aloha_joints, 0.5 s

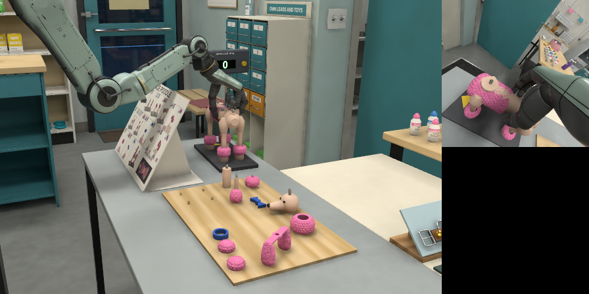R joints -22 22 92 -8 -79 19, 680 231 949, -1 6 -100, 100 6 0, 55, tips 20 19 149, 31 93 150, 9 93 150, -13 50 69. Torso joints 718. Camera 206 -1209 1327, 29 90 -32, 95 -30 0
[-0.379, 0.391, 1.608, -0.147, -1.371, 0.325, 0.48, 0.020, 0.019, 0.149, 0.031, 0.093, 0.150, 0.009, 0.093, 0.150, -0.013, 0.050, 0.069, 0.718]

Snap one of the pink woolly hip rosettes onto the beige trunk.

[-0.379, 0.429, 1.680, -0.144, -1.480, 0.309, 0.54, 0.020, 0.016, 0.149, 0.031, 0.097, 0.150, 0.009, 0.098, 0.150, -0.013, 0.048, 0.078, 0.718]
